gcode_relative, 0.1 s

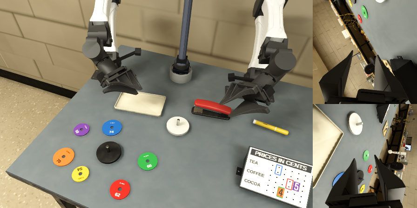R 259 -130 133, 48 69 -53, 30 44 84, 44. L 303 178 145, 71 -59 -38, 11 63 -77, 54. Camera 854 60 711, -68 -14 -72, -19 98 -1

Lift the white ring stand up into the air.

T1 G91 G1 X-0.5 Y7.9 Z-2.3 A-2.2 B-1.4 C1.2 S43.9
T2 G91 G1 X1.3 Y-4.4 Z1.1 A-1.3 B0.4 C-0.9 S54.0
